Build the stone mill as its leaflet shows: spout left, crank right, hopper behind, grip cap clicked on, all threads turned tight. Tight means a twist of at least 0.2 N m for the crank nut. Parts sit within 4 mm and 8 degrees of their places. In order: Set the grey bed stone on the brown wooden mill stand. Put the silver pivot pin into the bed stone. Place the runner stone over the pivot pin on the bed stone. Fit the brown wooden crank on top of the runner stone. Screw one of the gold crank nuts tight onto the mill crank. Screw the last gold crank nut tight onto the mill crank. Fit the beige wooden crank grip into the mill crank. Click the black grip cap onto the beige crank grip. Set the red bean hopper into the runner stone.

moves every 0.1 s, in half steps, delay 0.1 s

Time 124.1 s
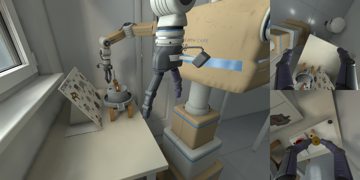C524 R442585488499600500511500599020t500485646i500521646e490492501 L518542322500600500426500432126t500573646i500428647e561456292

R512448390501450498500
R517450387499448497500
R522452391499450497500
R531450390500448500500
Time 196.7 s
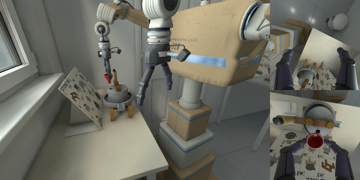C524 R459552420500600500535500406043t500471646i500530647e479465468 L515542337500600500427500432126t500573646i500428647e558456307

R504518499
hold
hold
hold
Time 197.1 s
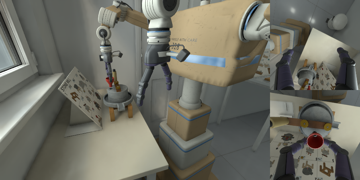C524 R461556418500600500535500406043t500471646i500530647e478467467 L515542337500600500427500432126t500573646i500428647e558456307

hold
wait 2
R503498503
hold
hold
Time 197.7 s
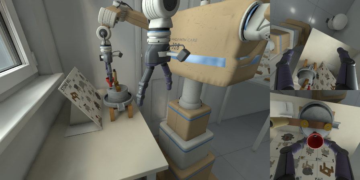C524 R461556419500600500535500406043t500471646i500530647e478467467 L515542337500600500427500432126t500573646i500428647e558456307

hold
R502506501503500499500
R502512501503500497500
R502516501
R501516503
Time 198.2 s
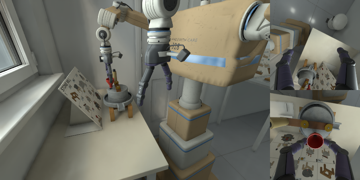C524 R461558419501600501535500406043t500471646i500530647e478468466 L515542337500600500427500432126t500573646i500428647e558456307

R501518503
R504516501
R504516499500500500500
R503514499
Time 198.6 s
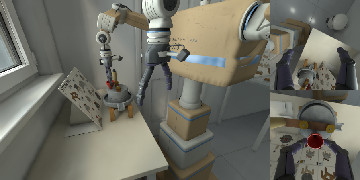C524 R460562419502600501535501406043t500471646i500530647e476472465 L515542337500600500427500432126t500573646i500428647e558456307

R502506501
hold
R504498501
hold
